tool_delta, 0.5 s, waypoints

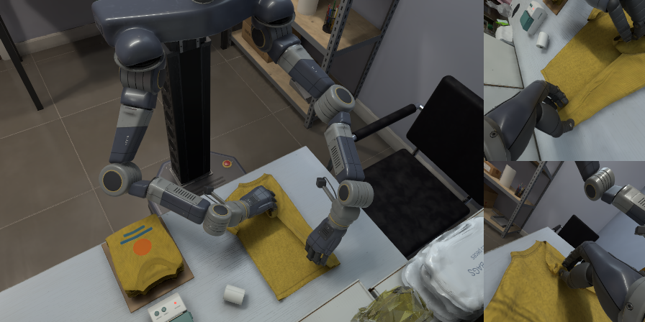R 139 1046 612, 36 89 29, 69 -46 56, 0, tips 15 45 122, 17 60 126, 4 56 125, -12 51 122, -28 53 109. L 305 1023 452, 30 95 3, 79 -27 55, 35, tips 15 -22 124, 21 -72 125, 4 -72 125, -13 -72 122, -28 -75 109. Base. Camera 1070, 6 80 59, 100 -7 0

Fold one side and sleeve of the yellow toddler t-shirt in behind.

Rt504525487i503478491m501491496r500501500l500500500 L497512483511501498504t500502500i500498500m500498500r500498500l500498500 B500500500
